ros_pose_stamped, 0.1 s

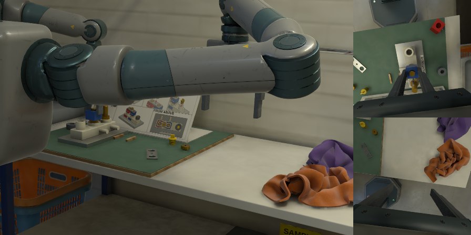R 417 -434 220, 0 0 -100, 0 -100 0, 128. L 591 133 107, 0 0 -100, 0 100 0, 38. Base. Camera -775 -967 495, 84 49 -23, 51 -86 4
right_pose: {position: {x: 0.4165, y: -0.4339, z: 0.2197}, orientation: {x: -1.000, y: 0.001, z: 0.001, w: 0.000}}
right_gripper: {position: 0.1280}
left_pose: {position: {x: 0.5914, y: 0.1327, z: 0.1071}, orientation: {x: -0.001, y: -1.000, z: 0.000, w: 0.001}}
left_gripper: {position: 0.0376}
base: {forward: 0.0000, left: 0.0000, turn_left: 0.000}

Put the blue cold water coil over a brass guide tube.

right_pose: {position: {x: 0.4166, y: -0.4336, z: 0.2198}, orientation: {x: -1.000, y: 0.001, z: 0.001, w: 0.000}}
left_pose: {position: {x: 0.5920, y: 0.1332, z: 0.1063}, orientation: {x: -0.001, y: -1.000, z: 0.000, w: 0.001}}
left_gripper: {position: 0.0526}
